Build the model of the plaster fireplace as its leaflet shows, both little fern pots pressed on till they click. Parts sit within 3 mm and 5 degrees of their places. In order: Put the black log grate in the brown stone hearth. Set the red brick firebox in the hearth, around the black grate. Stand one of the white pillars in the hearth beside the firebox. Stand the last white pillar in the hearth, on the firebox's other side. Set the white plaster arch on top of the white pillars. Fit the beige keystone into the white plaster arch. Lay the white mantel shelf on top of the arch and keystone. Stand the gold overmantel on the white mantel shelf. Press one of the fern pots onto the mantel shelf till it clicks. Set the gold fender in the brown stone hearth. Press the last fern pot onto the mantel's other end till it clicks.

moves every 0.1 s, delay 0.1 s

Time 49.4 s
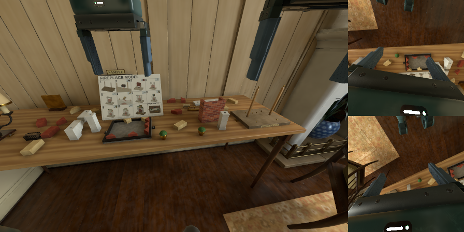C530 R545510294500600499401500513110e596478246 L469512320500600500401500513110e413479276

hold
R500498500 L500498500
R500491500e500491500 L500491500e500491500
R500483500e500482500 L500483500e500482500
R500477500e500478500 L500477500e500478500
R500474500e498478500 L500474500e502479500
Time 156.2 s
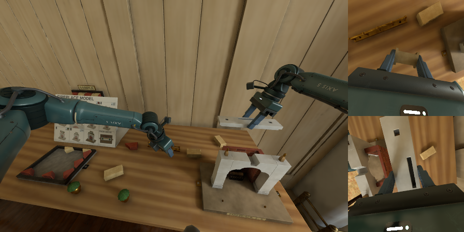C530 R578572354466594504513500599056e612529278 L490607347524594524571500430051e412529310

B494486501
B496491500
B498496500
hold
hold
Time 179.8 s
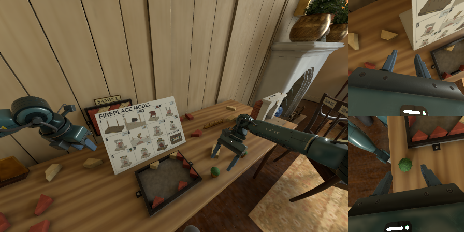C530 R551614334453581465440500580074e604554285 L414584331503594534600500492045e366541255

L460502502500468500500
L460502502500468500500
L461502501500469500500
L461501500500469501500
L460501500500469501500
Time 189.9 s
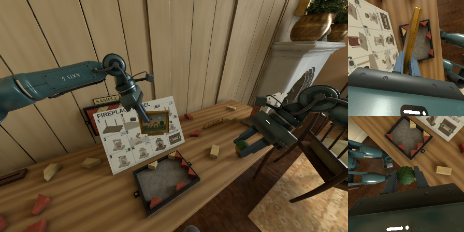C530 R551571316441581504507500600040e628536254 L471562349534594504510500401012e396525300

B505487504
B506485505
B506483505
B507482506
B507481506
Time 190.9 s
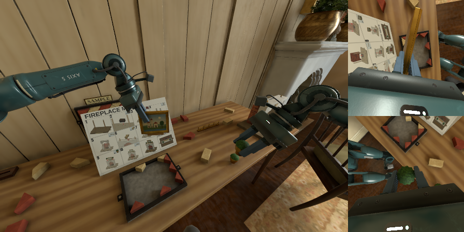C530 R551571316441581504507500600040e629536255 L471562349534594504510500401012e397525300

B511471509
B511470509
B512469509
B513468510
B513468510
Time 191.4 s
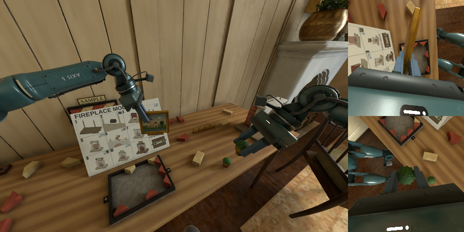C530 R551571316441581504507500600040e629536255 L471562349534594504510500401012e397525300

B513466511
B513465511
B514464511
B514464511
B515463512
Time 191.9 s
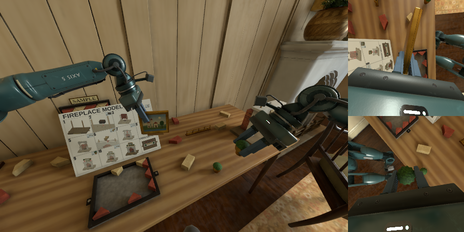C530 R551571316441581504507500600040e629536256 L471562349534594504510500401012e397525300

B515462512
B515462512
B515462512
B515461512
B515460512
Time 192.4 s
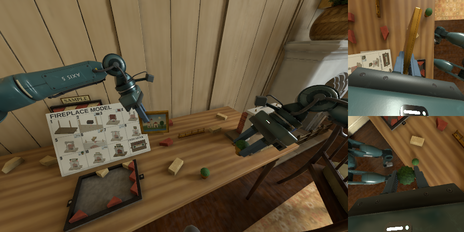C530 R551571316441581504507500600040e630536256 L471562349534594504510500401012e397525300

B516459512
B516459513
B516459513
B516460513
B516460512
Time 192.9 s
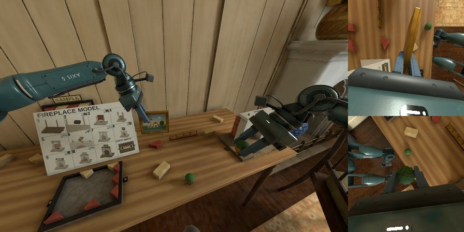C530 R551571316441581504507500600040e630536256 L471562349534594504510500401012e397525300

B516460512
B516459513
B515460513
B515460512
B516460512
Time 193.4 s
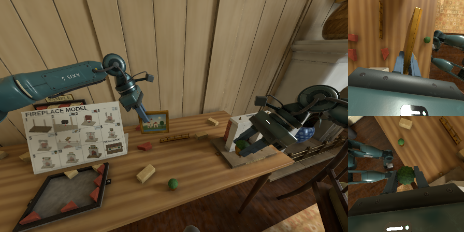C530 R551571316441581504507500600040e627536254 L471562349534594504510500401012e395525300

B515461512
B515462512
B515462512
B515463512
B514464511
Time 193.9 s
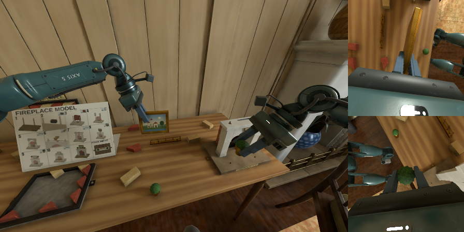C530 R551571316441581504507500600040e628536255 L471562349534594504510500401012e396525300

B514464511
B514465511
B513466511
B512467510
B512468510
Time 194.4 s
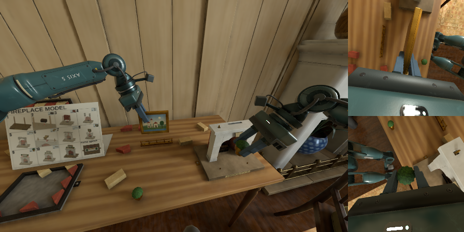C530 R551571316441581504507500600040e627536254 L471562349534594504510500401012e395525300

B512469509
B512470509
B511471509
B511473509
B510474508
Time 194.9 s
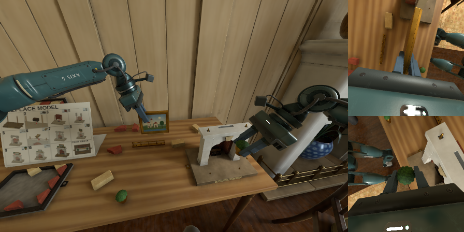C530 R551571316441581504507500600040e628536254 L471562349534594504510500401012e395525300

B509476507
B509478507
B508479507
B508480506
B507481506
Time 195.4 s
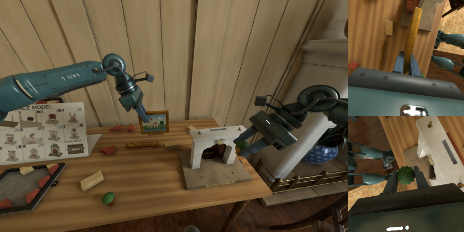C530 R551571316441581504507500600040e629536255 L471562349534594504510500401012e396525300

B507483505
B506485505
B505486504
B504488504
B504490503
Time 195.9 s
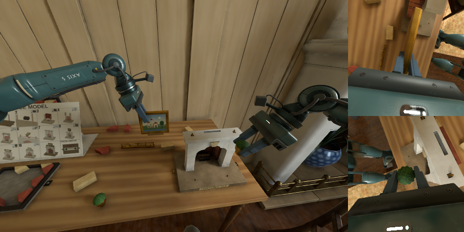C530 R551571316441581504507500600040e628536254 L471562349534594504510500401012e396525300

B503492503
B503493502
B502495502
B501496501
hold
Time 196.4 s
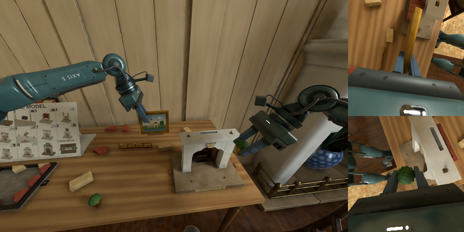C530 R551571316441581504507500600040e628536254 L471562349534594504510500401012e395525300

hold
hold
L508496502
L519492504
L536485504
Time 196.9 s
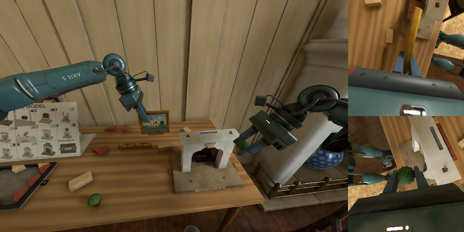C530 R551571316441581504507500600040e628536254 L472562349534594504510500401012e397524301

L549479503
L558476499
L560476495
L562477491e551480511
L561480488500499500500e551481506
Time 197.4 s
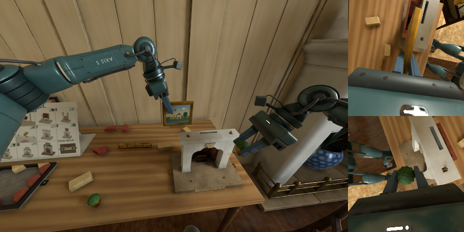C530 R551571316441581504507500600040e628536254 L499551349534594504510500401012e418517310

L556488486e547487504
L548497486e538494502
L531506490e523499502
L515512495
L505510498
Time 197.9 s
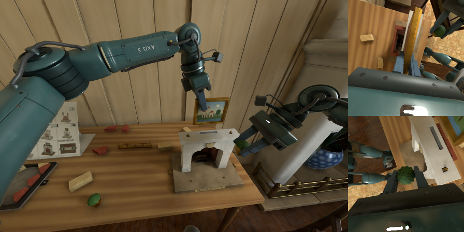C530 R551571316441581504507500600040e627536254 L526546343533594504511500401012e440511312

hold
hold
L499499500
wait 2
L500501500
L500503500
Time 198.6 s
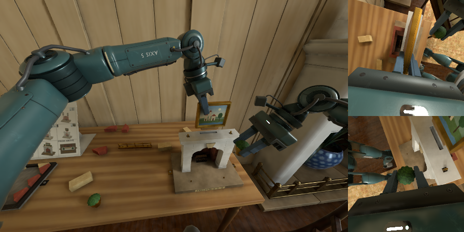C530 R551571316441581504507500600040e628536254 L527549342534594504511500401012e440512312

L499505500
L499506500499501500500
L499506500
L500506500
L500505500
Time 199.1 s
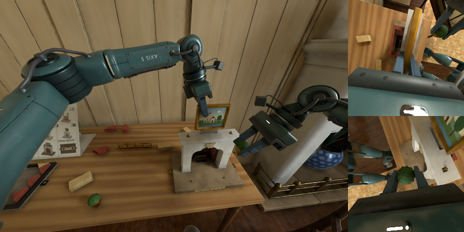C530 R551571316441581504507500600040e628536254 L527552342534594503510499400012e440514313

L500505500
L500505500
L500506500500500499500
L500506500
L500506499
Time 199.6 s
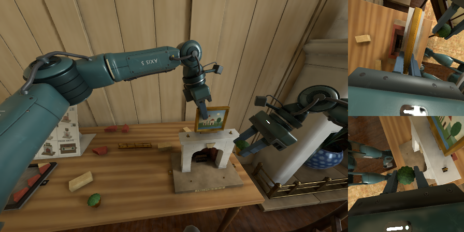C530 R551571316441581504507500600040e628536254 L527555342534594503510500401012e439515313

L500506499
L500505499
hold
hold
L500502500500500500519
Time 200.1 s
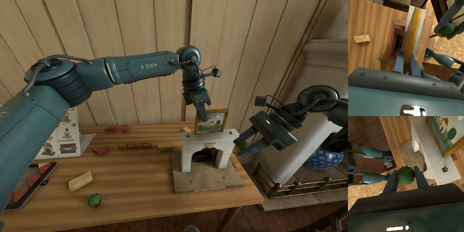C530 R551571316441581504507500600040e628536254 L527557342535594504510500401012e439516314

hold
L500502500
L500502500499500500500
hold
hold
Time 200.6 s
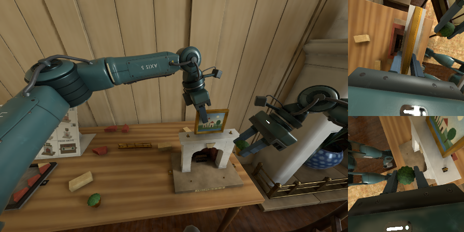C530 R551571316441581504507500600040e628536254 L527558342534594503510500401026e439516314

hold
hold
R501499501 L499497500
R503496505500502500500 L497491500
R506491511500504500500 L494483500
R509485521500509500500 L491476499
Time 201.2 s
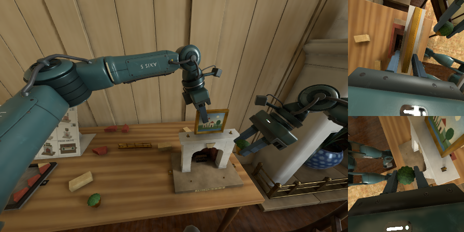C530 R552570317441581504507500600040e628536255 L527557342535594503510500401031e438515313

R510481530500514500500 L488470498500500500540
R507479536500517500500 L486468497500500500540
R503481538500517499500 L483474494500500500539
R498488533500514499500 L480487488500501500500
R496497525500509500500 L477503481500502499500
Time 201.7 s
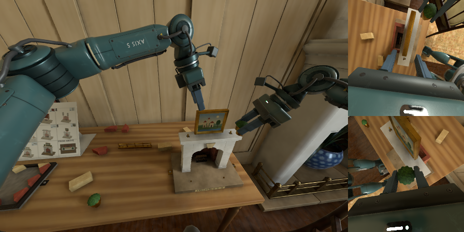C530 R556561331444581517529500596040e624532261 L520542341535594503510500401047e434510311

R497506515 L474519473500503497500
R498510507500502500500 L473532469500505495500e453518493
R499507502 L475541468500508493500e454523491
L478545469499509492500
L479546470499509492500
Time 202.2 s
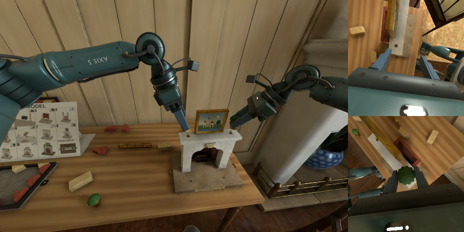C530 R554562341446581523541501591040e622532265 L506552326542591501502500400073e412516307

L480547471499509492500
L480548471499509492500
L481549473499509493500
L481551475499507494500
L482551479499505495500e477524480
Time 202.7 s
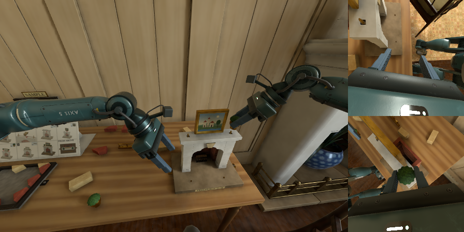C530 R554562341446581523541501591040e622532265 L496576312553584493487500401073e392535299

L484551485499503497500
L488545493
L493534498
L498519501
L500508501
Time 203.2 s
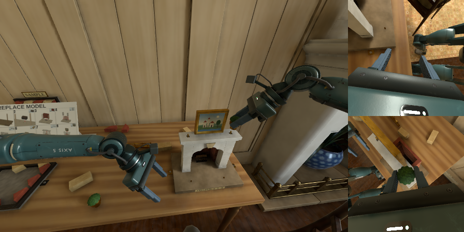C530 R554562341446581523541500591040e622532265 L488604304558581488480500402073e385546292

L500502501
hold
L500500500
R500501500
R500503501
R499504501501500501500
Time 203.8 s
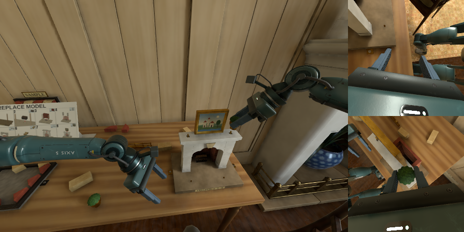C530 R554562341446581523540500591040e622532265 L488606304558581488480500402073e385547292

R498505501
R499505501
R500506501
R500506500
R500506500e501498498
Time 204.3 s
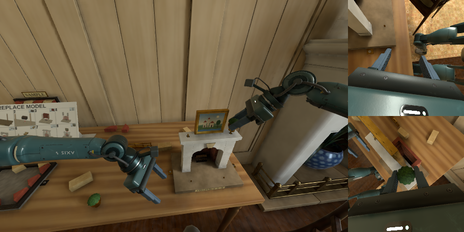C530 R554565342446580524540500591040e622534265 L488606304558581488480500402073e385547292

R500505500
R500505500
R500506500
R500505500
hold
